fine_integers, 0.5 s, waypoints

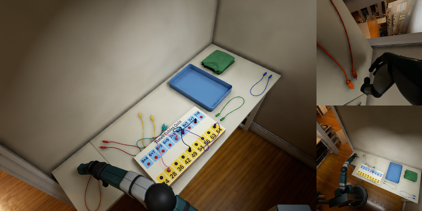R 713 -380 52, 11 -60 -79, 98 17 1, 11, tips 18 28 106, 18 66 108, 6 44 74. Base. Camera 248 27 1098, 8 -61 -79, -100 -2 -8
71264,-37966,5197,16578,19677,-5573,1146,1765,2830,10629,1760,6584,10803,649,4369,7442,0,0,0

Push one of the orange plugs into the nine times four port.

71259,-37766,3997,20135,19682,-4274,1244,1754,2823,10630,1696,6643,10734,644,4376,7453,0,-1,-1
